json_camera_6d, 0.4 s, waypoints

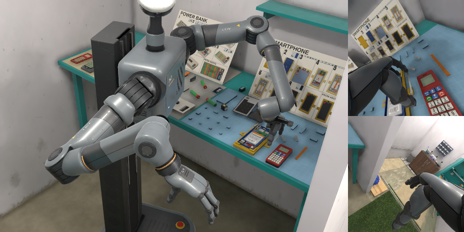R 46 233 1024, -2 82 57, 95 20 -25, 96, tips 17 -13 122, 29 106 123, 6 107 125, -18 107 121. L 410 83 1599, 0 82 57, -52 49 -70, 50, tips 13 -2 124, 28 -91 126, 6 -45 64, -14 -43 56. Base. Camera 1026, 2 -82 -57
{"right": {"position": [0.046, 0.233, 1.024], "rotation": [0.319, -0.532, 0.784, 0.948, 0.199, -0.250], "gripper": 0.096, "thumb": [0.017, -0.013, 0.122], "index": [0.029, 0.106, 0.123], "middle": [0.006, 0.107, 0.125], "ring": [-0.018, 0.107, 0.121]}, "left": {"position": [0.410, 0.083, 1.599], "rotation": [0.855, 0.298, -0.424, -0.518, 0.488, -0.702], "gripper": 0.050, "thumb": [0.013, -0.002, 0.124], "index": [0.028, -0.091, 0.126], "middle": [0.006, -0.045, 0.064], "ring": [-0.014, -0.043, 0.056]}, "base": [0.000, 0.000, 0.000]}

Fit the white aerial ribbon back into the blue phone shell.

{"right": {"position": [0.046, 0.233, 1.024], "rotation": [0.319, -0.531, 0.785, 0.948, 0.199, -0.250], "gripper": 0.096, "thumb": [0.017, -0.013, 0.122], "index": [0.029, 0.106, 0.124], "middle": [0.006, 0.107, 0.125], "ring": [-0.018, 0.107, 0.121]}, "left": {"position": [0.357, 0.077, 1.626], "rotation": [0.862, 0.297, -0.411, -0.507, 0.498, -0.704], "gripper": 0.035, "thumb": [0.018, -0.029, 0.123], "index": [0.026, -0.065, 0.124], "middle": [0.006, -0.045, 0.064], "ring": [-0.013, -0.042, 0.056]}, "base": [0.000, 0.000, 0.000]}
